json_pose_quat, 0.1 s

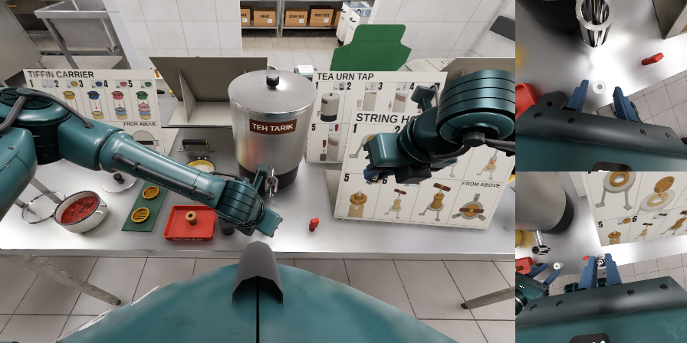R 392 -233 241, 38 0 -92, -1 -100 0, 16. L 382 -16 73, 35 -25 -91, -58 -82 0, 46. Base. Head 0 48. Camera 108 0 561, 67 0 -74, 0 -100 0
{"right": {"position": [0.392, -0.233, 0.241], "rotation": [0.000, -0.981, 0.004, -0.195], "gripper": 0.016}, "left": {"position": [0.382, -0.016, 0.073], "rotation": [0.066, 0.930, -0.296, 0.207], "gripper": 0.046}, "base": [0.000, 0.000, 0.000], "head": [0.000, 0.838]}

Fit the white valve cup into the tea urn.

{"right": {"gripper": 0.009}, "left": {"position": [0.384, -0.016, 0.048], "rotation": [0.067, 0.930, -0.296, 0.208]}, "head": [0.001, 0.837]}
